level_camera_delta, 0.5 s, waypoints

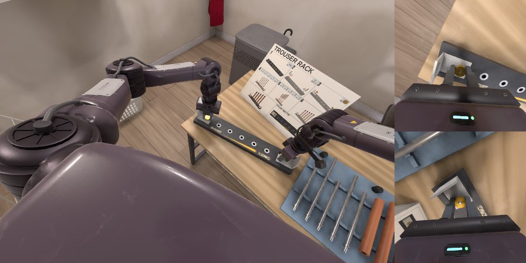R 388 650 237, 1 100 0, -87 1 -50, 25. L 53 651 457, 0 100 0, 96 0 -28, 25. Base. Head 31 60. Camera 694, 0 87 50, 100 0 0

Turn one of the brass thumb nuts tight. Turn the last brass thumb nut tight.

R500501500501607500475 L501500500500628500475 B500500500 E500500
